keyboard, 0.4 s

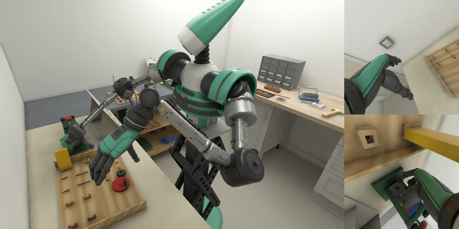R -557 702 924, -19 47 87, -70 55 -45, 20, tips 15 22 124, 31 70 126, 6 45 63, -10 43 56, -22 41 51. L -148 397 411, 0 100 0, 83 0 56, 96, tips 15 12 123, 21 -106 124, 4 -106 125, -13 -107 122, -28 -104 102. Base. Camera 1631, 1 48 88, 100 -2 0

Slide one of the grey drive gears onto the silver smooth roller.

R> a6 w6 x13 thumb 5 0 0 index 0 -4 -2
